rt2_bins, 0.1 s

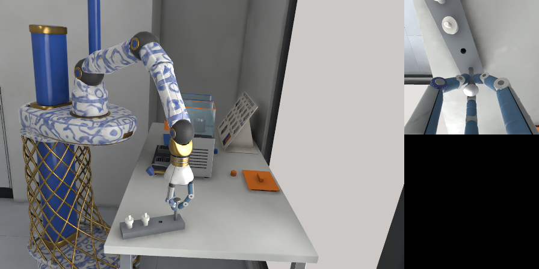R 582 -146 797, 0 -1 -100, 1 100 -1, 6, tips 0 -12 145, 9 5 145, -10 5 145. Base. Camera 1026 -928 1349, -41 85 -32, 89 46 9

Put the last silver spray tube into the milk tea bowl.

0 126 132 138 128 128 128 255 128 128 128 128 128 128 128 128 128 128 128 128
